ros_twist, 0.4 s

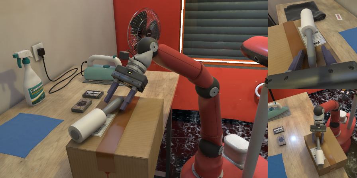R 579 36 1058, 73 27 -62, 49 -84 21, 53. Camera 808 619 1411, -41 -80 -44, -88 48 -5

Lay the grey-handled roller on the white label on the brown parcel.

twist: {linear: {x: -0.046, y: -0.007, z: 0.068}, angular: {x: 0.00, y: 0.01, z: 0.00}}
gripper: {position: 0.053}
